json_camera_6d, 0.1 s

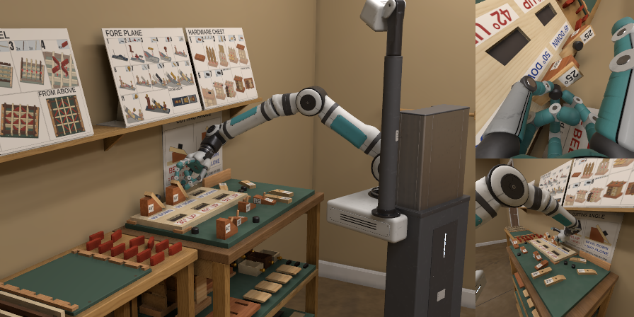R -199 100 2164, -47 75 -47, -79 -13 59, 20, tips 0 -16 145, 110 -35 131, 12 15 146, -11 16 147, 20 6 93. Base. Camera 1473, 0 -98 -22
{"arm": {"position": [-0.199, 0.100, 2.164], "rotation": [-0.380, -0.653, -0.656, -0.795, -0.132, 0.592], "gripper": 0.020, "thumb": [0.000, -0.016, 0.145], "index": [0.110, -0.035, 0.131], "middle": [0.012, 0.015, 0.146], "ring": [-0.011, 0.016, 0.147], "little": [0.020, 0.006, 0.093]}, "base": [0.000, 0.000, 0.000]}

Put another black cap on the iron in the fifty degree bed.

{"arm": {"position": [-0.199, 0.100, 2.164], "rotation": [-0.380, -0.653, -0.655, -0.795, -0.132, 0.592], "gripper": 0.005, "thumb": [0.000, -0.008, 0.141], "index": [0.111, -0.036, 0.129], "middle": [0.011, 0.009, 0.143], "ring": [-0.009, 0.009, 0.144], "little": [0.020, 0.006, 0.093]}, "base": [0.000, 0.000, 0.000]}
